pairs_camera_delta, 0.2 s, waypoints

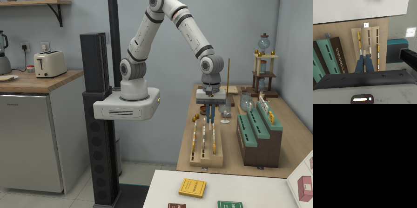R 216 64 1113, 3 95 30, -98 -3 18, 5. Base. Camera 577, -3 -95 -31

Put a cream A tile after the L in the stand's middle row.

position x=+75 y=-51 z=+41 rotation rx=+0.2 ry=+0.0 rz=-0.1 grip=-5 | base forward=+0 left=+0 turn_left=+0.0
